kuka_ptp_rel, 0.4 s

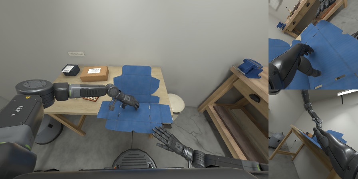R joints 2 66 -77 104 36 48 -8, 205 -156 841, 41 66 -63, 35 52 78, 29, tips 56 104 74, 27 143 97, 4 154 102, -18 145 97, -39 121 88. L joints 79 30 -109 92 104 -34 -48, 416 23 887, 8 -1 -100, 10 100 0, 80, tips 15 1 125, 21 -94 126, 4 -95 125, -13 -95 122, -28 -96 107. Torso joints 390. Base. Head -1 48. Camera 69 -2 1481, 67 -1 -74, -2 -100 0

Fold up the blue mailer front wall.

R: PTP_REL {A1 -1.46, A2 -11.45, A3 -2.90, A4 -9.77, A5 -0.57, A6 3.24, A7 -5.86}
R: GRIP(29.7)
L: PTP_REL {A1 -1.83, A2 -0.47, A3 0.29, A4 -1.63, A5 -0.10, A6 0.41, A7 -1.46}
L: GRIP(78.6)
L: SET_thumb({thumb_x -0.3, thumb_y -2.4, thumb_z 0.5})
L: SET_index({index_x 0.1, index_y 1.7, index_z 0.0})
